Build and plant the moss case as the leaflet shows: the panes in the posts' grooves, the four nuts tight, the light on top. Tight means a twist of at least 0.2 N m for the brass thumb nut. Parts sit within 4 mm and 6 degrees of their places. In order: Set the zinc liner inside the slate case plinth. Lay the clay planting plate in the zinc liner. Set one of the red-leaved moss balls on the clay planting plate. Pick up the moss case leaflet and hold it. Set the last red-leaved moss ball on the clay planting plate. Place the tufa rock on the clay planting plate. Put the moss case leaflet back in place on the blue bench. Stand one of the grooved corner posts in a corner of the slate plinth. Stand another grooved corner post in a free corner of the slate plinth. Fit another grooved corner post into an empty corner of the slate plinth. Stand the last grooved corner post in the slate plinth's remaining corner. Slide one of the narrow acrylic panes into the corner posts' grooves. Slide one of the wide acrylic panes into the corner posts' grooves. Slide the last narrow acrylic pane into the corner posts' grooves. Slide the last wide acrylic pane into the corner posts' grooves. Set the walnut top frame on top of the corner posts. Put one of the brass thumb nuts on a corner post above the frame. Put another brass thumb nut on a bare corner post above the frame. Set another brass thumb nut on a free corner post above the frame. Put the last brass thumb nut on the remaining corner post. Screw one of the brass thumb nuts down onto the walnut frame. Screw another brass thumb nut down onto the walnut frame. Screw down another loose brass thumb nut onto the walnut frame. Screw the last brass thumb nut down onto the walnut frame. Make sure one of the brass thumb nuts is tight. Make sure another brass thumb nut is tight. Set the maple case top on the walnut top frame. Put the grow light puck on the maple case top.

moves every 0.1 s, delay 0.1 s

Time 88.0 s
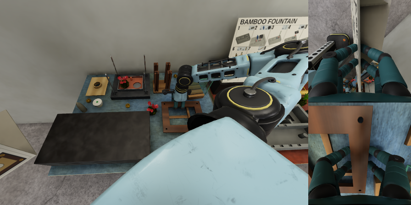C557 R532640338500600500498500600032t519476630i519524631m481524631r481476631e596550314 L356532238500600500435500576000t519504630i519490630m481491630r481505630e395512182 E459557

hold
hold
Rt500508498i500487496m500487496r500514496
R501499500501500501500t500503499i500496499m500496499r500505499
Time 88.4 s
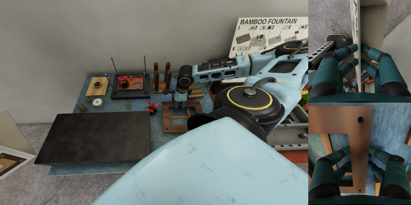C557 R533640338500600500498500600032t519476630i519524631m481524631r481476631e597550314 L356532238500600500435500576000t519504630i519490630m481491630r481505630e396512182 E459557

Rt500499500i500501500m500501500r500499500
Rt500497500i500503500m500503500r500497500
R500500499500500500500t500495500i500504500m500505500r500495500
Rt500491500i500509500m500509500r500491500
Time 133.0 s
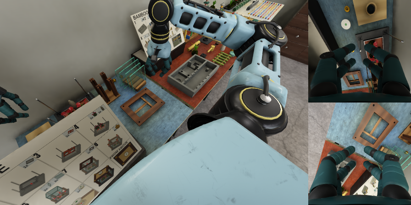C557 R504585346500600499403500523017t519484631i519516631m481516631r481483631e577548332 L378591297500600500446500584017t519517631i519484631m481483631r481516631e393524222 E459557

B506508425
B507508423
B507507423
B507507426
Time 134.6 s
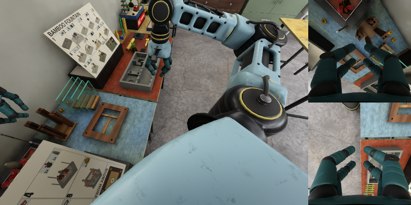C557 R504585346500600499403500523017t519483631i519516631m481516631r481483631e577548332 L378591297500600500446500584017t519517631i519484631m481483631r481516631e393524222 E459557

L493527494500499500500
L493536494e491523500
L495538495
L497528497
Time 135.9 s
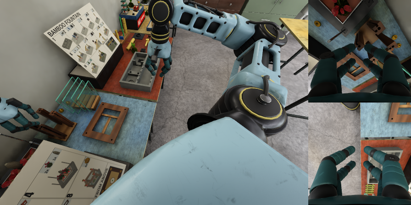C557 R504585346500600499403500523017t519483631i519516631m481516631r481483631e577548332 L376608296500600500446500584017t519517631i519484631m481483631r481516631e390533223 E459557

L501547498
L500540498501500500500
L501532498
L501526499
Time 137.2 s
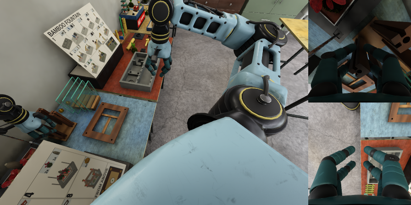C557 R504585346500600499403500523017t519483631i519516631m481516631r481483631e577548331 L376630296500600500445500584011t519514631i519487631m481486631r481513631e390543226 E459557

Lt500496500i500505500m500505500r500495500
Lt500495500i500505500m500505500r500495500
Lt500495500i500505500m500505500r500495500
Lt500498499i500504498m500505498r500495498
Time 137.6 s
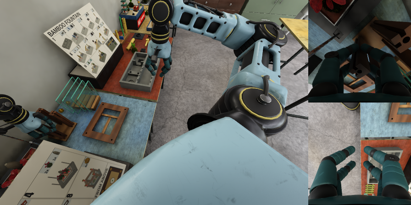C557 R504585346500600499403500523017t519483631i519516631m481516631r481483631e577548331 L376630296500600500445500584001t519509631i519491631m481491631r481508631e390543226 E459557

Lt500492495i500515492m500515492r500485492
Lt500485491i500525485m500524485r500476485
Lt500483490i500526483m500526483r500474483
Lt500485492i500524485
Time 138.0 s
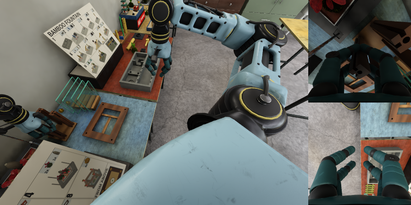C557 R504585346500600499403500523017t519483631i519516631m481516631r481483631e577548331 L376630296500600500445500584000t519506630i519494630m481494630r481505630e390543226 E459557

hold
Lm500524485
Lt499486493
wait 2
E506498
E525495
E554491
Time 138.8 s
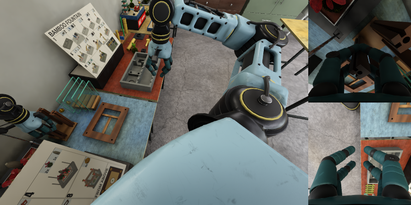C556 R505585346500600499403500524017t519483631i519516631m481516631r481483631e579548330 L377630297500600500446500584000t520505629i519495630m481495630r481505630e390543228 E460557

E586486
E615481
E638477
Lr500476484 E654475
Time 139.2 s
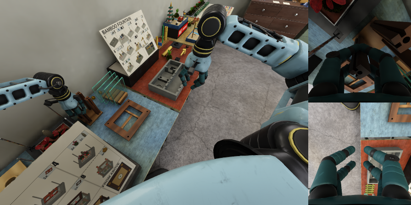C553 R546586335500600500418500558017t519483631i519516631m481516631r481483631e609549294 L408631335500600500480500598000t520505629i519495630m481495630r481505630e395545266 E481553

Lt499487493i500522485m500523485r500477484 E660474
L499499499t498488493 E656475
Lt498489493m500522485 E642477
Li500521486m500521485r500478484 E620480
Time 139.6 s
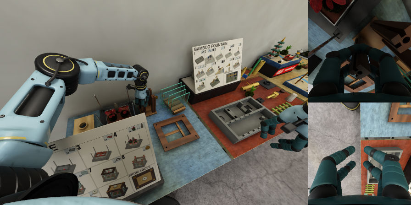C547 R600588282499600500472500596017t519483631i519516631m481516631r481483631e624551211 L493633368500600500545500589000t519506629i519495629m481495630r481505630e439547321 E519547

Lt499489493i500520486 E591485
Lt499489493i500519487m500520486r500479485 E557490
Lt499490493i500518487m500519486r500480485
Lt499490494r500481486
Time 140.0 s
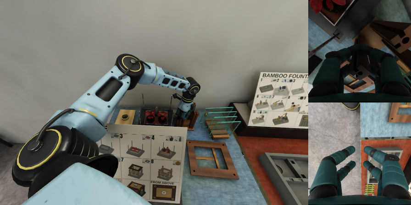C543 R612589240499600500509500600017t519483631i519516631m481516631r481483631e609553165 L544635360500600500575500566000t519506628i519495628m481495629r481505629e478548336 E541543

Li500517488m500518487
Lt499491495i500516489m500517488r500482487
Lm500516489r500483488
Lt499492495i500515489
Lt499490495i500516490m500517490r500482489
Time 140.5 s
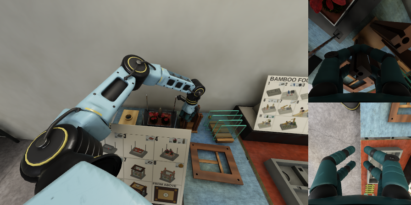C543 R612590237499600500511500599017t519483631i519516631m481516631r481483631e607553163 L547635358500600500576500565000t519507627i519495627m481495627r481505627e480548337 E543543

L499490499t499489495i500517490m500518490r500481489
L498478499i500518490m500519490r500480489
L495462502500497500500t499488496i500519490m500520490r500479489
L490450505500492500500t499488495i500520489m500521489
L478444512500483500500r500478488
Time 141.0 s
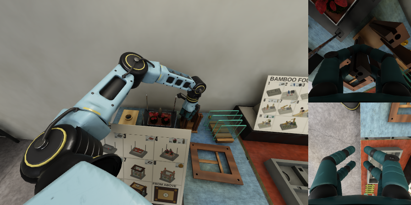C543 R612590237499600500511500599017t519483631i519516631m481516631r481483631e607553163 L547629358500600500576500565000t519506628i519495628m481494628r481505628e478545337 E543543

L465445521500473500500t499487494i500521488m500522488
L454448528499464500500m500522487r500477487
L448451532499459499500i500522488m500523487r500477486
L446453533499456499500i500522487e456492501
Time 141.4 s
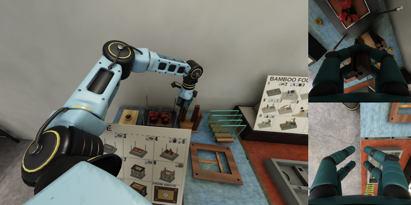C543 R612590237499600500511500599017t519483631i519516631m481516631r481483631e607553163 L538612364501600500557499582000t519506628i519495629m481494629r481505629e468537338 E543543

L445455533500455500500t499486494e458498500
L444456534499454500500i501523487m501524486r501476486e463499498
L443457534500454500500i501523487m501524486r501476486
L443458535500454500500i501523486m501524486r501476485
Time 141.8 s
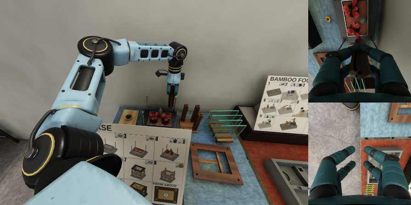C543 R613589237499600500511500599017t519483631i519516631m481516631r481483631e607553163 L521597375502600500512499599000t519506629i519495629m481495629r481505629e453535337 E543543

L442460535500453500500i501523486m501524486r501475485
L443469534499454500500t498486492i501523485m501524485r501475484
L445480533500455500500i501523485m501524485r501475484
L458499525500466501500i501523485m501524485r501476484
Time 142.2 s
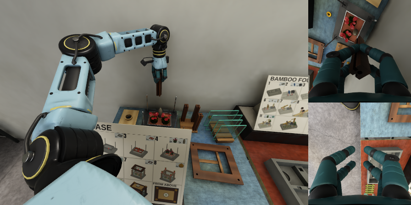C543 R613589237499600500511500599017t519483631i519516631m481516631r481483631e608553163 L504584387503600501461500592000t519506629i519495630m481495630r481505630e444533336 E543543

L474514515500479501500i501523485m501524485r501476485
L488519506500490501500i501523485m501524485r501475485
Lt499486493i501523485m501524485r501475485
Li501523485m501524485r501475485
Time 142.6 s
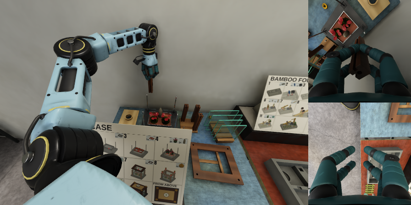C543 R613589237499600500511500599017t519483631i519516631m481516631r481483631e608553163 L493586393502600501436500576000t519506629i519495630m481495630r481505630e441535335 E543543

Li501523485m501524485r501476484
Li501523485m501524485r501475484
Li501523485m501524485r501475484
L498500499i501523485m501524485r501475484
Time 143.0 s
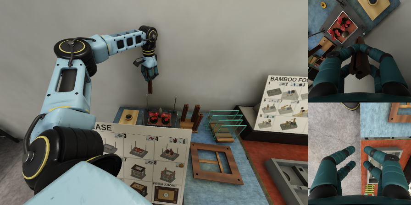C543 R613589237499600500511500599017t519483631i519516631m481516631r481483631e608553163 L493587393502600502435500576000t519506629i519495630m481495630r481505630e440536335 E543543

L496500499i501523485m501524485r501475484
L494500499i502523485m502524485r502475484
L493500499i502523485m502524485r502475484
L492501499500499500500i502523485m502524485r502475484
L492501499i502523485m502524485r502475484
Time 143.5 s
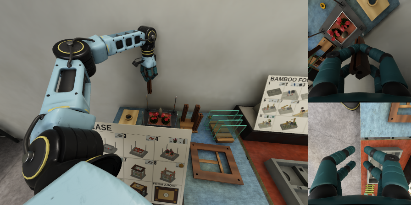C543 R613589237499600500511500599017t519483631i519516631m481516631r481483631e608553163 L491587393502600502435500576000t519506629i519495630m481495630r481505630e439536335 E543543

L493501499i502523485m502524485r502475484
L493501499i502523485m502524485r502475484
L493501499i502523485m502524485r502475484
L492501499500499500500i502523485m502524485r502475484
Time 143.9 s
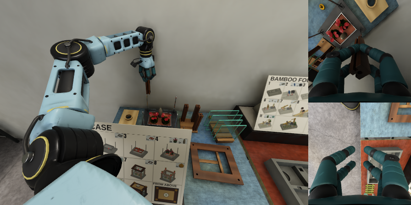C543 R613589237499600500511500599017t519483631i519516631m481516631r481483631e608553163 L489588394501600502434500575000t519506629i519495630m481495630r481505630e438537335 E543543

L493502499i502523485m502524485r502475484
L494504499i502523485m502524485r502475484
L496505499i502523485m502524485r502475484
L498506499i502523485m502524485r502475484
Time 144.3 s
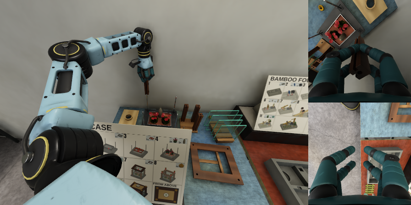C543 R613589237499600500511500599017t519483631i519516631m481516631r481483631e608553163 L487589394502600501434500575000t519506629i519495630m481495630r481505630e436537334 E543543

L499506498i502523485m502524485r502475484
L499506498t498486493i502523485m502524485r502475484
L499506498i502523485m502524485r502475484
Li502523485m502524485r502475484
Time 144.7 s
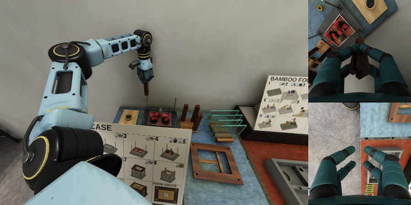C543 R613589237499600500511500599017t519483631i519516631m481516631r481483631e608553163 L487591394501600501433500575000t519506629i519495630m481495630r481505630e436538334 E543543

Li502523485m502524485r502475484
L500500499i502523485m502524485r502475484
Li502523485m502524485r502475484
Li502523485m502524485r502475484
Li502523485m502524485r502475484
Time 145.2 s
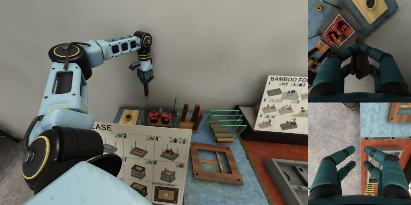C543 R613589237499600500511500599017t519483631i519516631m481516631r481483631e608553163 L487592394501600501433500575000t519506629i519495630m481495630r481505630e436539335 E543543

Li502523485m502524485r502475484
Li502523485m502524485r502475484
L500499498i502523485m502524485r502475484
Li502523485m502524485r502475484
Li502523485m502524485r502475484
Li502523485m502524485r502475484
Li502523485m502524485r502475484
Li502523485m502524485r502475484
Li502523485m502524485r502475484
L499508499i502523485m502524485r502475484
L499520499i502523485m502524485r502475484e500510503
L499536499i502523485m502524485r502475484e499518504
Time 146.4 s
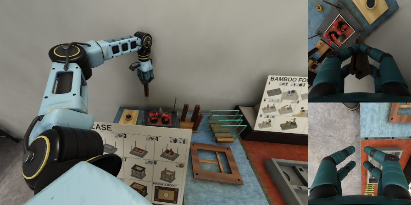C543 R613589237499600500511500599017t519483631i519516631m481516631r481483631e608553163 L487594393501600501433500575000t519506629i519495630m481495630r481505630e436539335 E543543

L499548499i502523485m502524485r502475484e500518504
L499557499500500500500i502523485m502524485r502475484e502519504
L499561499i502523485m502524485r502475484e505516504
L499559498i502523485m502524485r502475484e508515505
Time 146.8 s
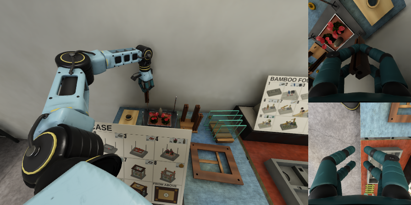C543 R613589237499600500511500599017t519483631i519516631m481516631r481483631e608553163 L487609393501600501433500575000t519506629i519495630m481495630r481505630e435544336 E543543

L500555498500500500500i502523485m502524485r502475483e510515505
L499544498i502523485m502524485r502475483
L499533499i502523486m502524485r502475484
L499522499i502523486m502524485r502475484
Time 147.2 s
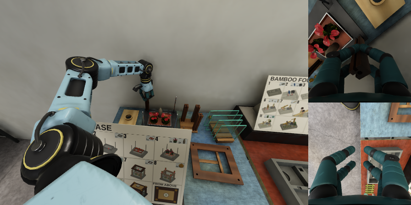C543 R613589237499600500511500599017t519483631i519516631m481516631r481483631e608553163 L487627393501600501433500575000t519506629i519495630m481495630r481505630e438549337 E543543

L499515499i502523485m502524485r502475484
L499509499i502523485m502524485r502475484
Li502523486m502524485r502475484
L499504499i502523486m502524485r502475484
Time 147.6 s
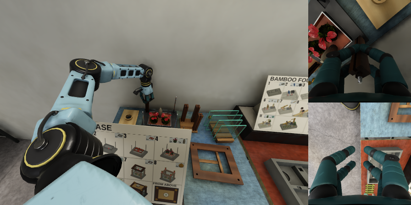C543 R613589238499600500511500599017t519483631i519516631m481516631r481483631e608553163 L487631394501600501433500575000t519506629i519496629m481495630r481505630e439551338 E543543

Li502523486m502524485r502475484
Li502523486m502524485r502475484
Li502523486m502524485r502475484
L499503499i502522486m502524485r502475484
L500500500i502522486m502524485r502475484
L501498501i502522486m502524485r502475484
Li502523486m502524485r502475484
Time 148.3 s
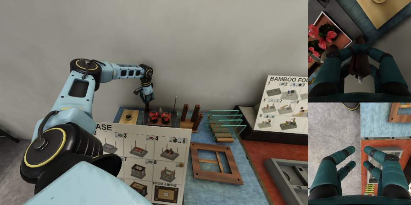C543 R613589238499600500511500599017t519483631i519516631m481516631r481483631e608553164 L487631394501600501433500575000t519506629i519495629m481495630r481505630e439551338 E543543

Li502523486m502524485r502475484
L497498497i502523486m502524485r502475484
L495498495i502523486m502524485r502475484
L495499495i502523486m502524485r502475484
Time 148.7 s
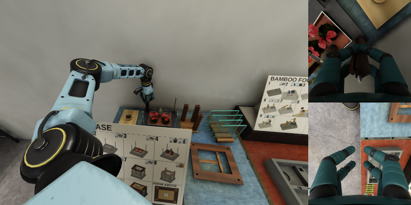C543 R613589237499600500511500599017t519483631i519516631m481516631r481483631e608553163 L487631394501600501433500575000t519506629i519495630m481495630r481505630e440551338 E543543

L497499497i502523486m502524485r502475484
L500500499i502523486m502524485r502475484
L503500501i502523486m502524485r502475483
Li502523486m502524485r502475484
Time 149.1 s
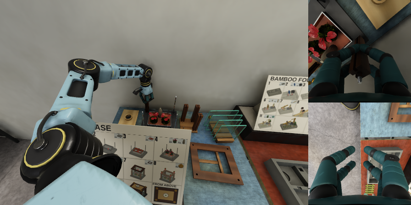C543 R612589237499600500511500599017t519483631i519516631m481516631r481483631e607553163 L486631393501600501433500575000t519506629i519495630m481495630r481505630e438551337 E543543

L501501501i502523486m502524485r502475484
L499503499i502523486m502524485r502475484
L498504498i502523486m502524485r502475484
L498504497i502523486m502524485r502475484
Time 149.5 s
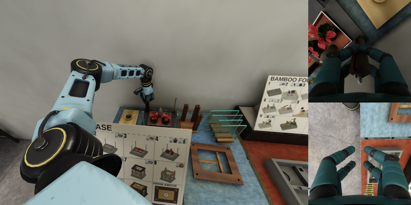C543 R613589237499600500511500599017t519483631i519516631m481516631r481483631e608553163 L487632394501600501433500575000t519506629i519495630m481495630r481505630e440551338 E543543

Li502523485m502524485r502475483
L499500498i502523485m502524485r502475483
Li502523486m502524485r502475484
Li502523486m502524485r502475484
Lt499488494i502520488m502521487r502478486
Lt499495498i501509496m501509496r501490495
Lt500501500i500499500m500499500r500501500
Lt500503500i500497500m500497500r500503500
